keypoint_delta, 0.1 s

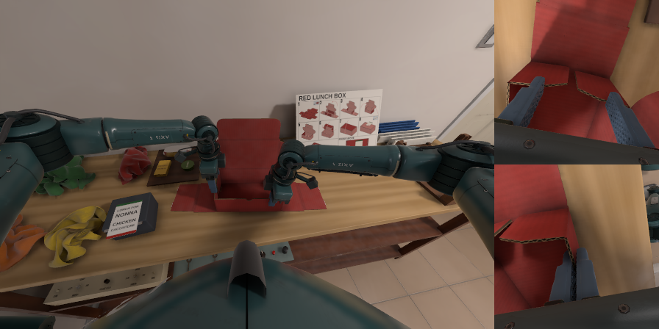R 83 473 313, -14 99 1, 1 1 -100, 3. L -114 446 385, 0 100 2, -3 -2 100, 72. Base. Head 0 44. Camera 1338, 0 69 72, 100 0 0

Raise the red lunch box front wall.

R500514500503501493502500502 L500513501500502495500496486 B500500500
